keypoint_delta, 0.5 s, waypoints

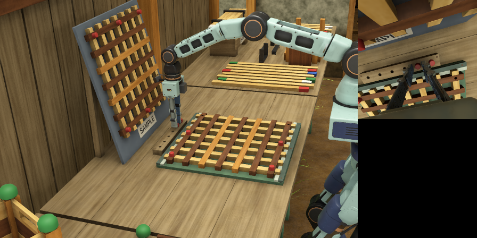R -57 823 1760, 0 100 0, 35 0 94, 28. Base. Camera 873, -2 42 91, 100 6 0

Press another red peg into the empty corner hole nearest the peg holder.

R500505500507499519494499482
